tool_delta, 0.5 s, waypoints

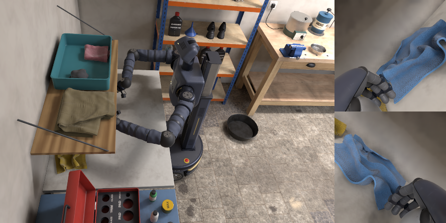R -267 1354 1282, -27 96 -6, -94 -28 -20, 32, tips 15 23 124, 21 70 125, 4 70 125, -13 71 122, -28 73 109. L -289 1354 1039, -28 96 9, 91 30 -28, 32, tips 15 -23 124, 21 -70 125, 4 -70 125, -12 -71 122, -27 -73 109. Base. Camera 2204, 10 73 68, 99 -13 0

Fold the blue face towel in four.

R501511506500500501501t500500500m500500500l500500500 L497489506499500503501t500501500i500500500m500500500r500500500l500500500 B500500500
